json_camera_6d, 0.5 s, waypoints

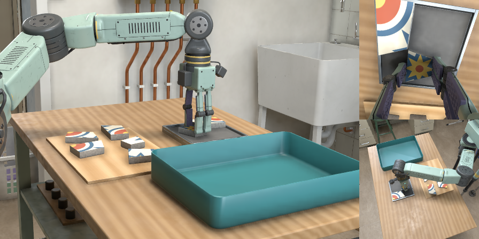R 40 9 1342, -2 96 27, 56 23 -80, 48. Base. Camera 409, 3 -96 -27
{"arm": {"position": [0.040, 0.009, 1.342], "rotation": [0.830, -0.130, 0.543, 0.558, 0.232, -0.797], "gripper": 0.048}, "base": [0.000, 0.000, 0.000]}

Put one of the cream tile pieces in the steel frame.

{"arm": {"position": [0.046, 0.000, 1.342], "rotation": [0.837, -0.127, 0.532, 0.547, 0.243, -0.801], "gripper": 0.039}, "base": [-0.001, 0.000, 0.000]}
